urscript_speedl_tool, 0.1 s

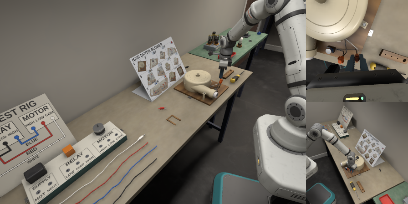R 399 616 964, 0 100 0, 37 0 93, 14. Base. Camera 701, -5 64 77, 100 8 0

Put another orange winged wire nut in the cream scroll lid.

speedl(in_tool([0.000, 0.000, 0.000, -0.01, -0.01, 2.07]), a=5)
rq_move(254)
set_base([0.000, 0.000, 0.00])
